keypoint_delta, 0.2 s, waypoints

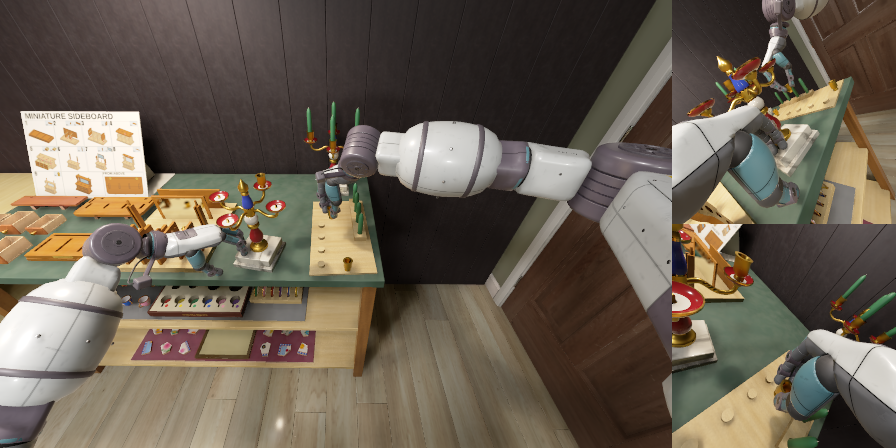R -16 444 610, 0 100 0, -44 0 90, 14, tips 21 39 153, 34 71 155, 9 75 154. L -295 517 473, 25 93 26, -69 36 -63, 61, tips 22 -17 153, 30 -99 155, 6 -99 154. Base. Head -24 40. Camera 560, 0 64 77, 100 0 0

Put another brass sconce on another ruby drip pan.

R462459492496499513505499486t501514496i499494498m500493498 L502514504505497498486512481t500501500i500500500m500509501 B500500500
